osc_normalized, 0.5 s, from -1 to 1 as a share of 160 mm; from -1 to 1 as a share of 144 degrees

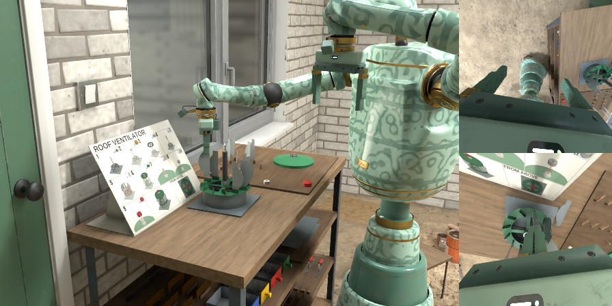R 600 -278 182, -1 -1 -100, -26 -96 1, 1. L 422 260 433, 0 0 -100, 43 -90 0, 110. Base. Camera 1010 1202 621, -30 -91 -28, -95 32 0

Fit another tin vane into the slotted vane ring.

[0.001, 0.005, -0.073, 0.000, 0.001, 0.007, 1.00, 0.000, 0.000, 0.000, 0.000, 0.000, 0.000, -1.00, 0.000, 0.000, 0.000]
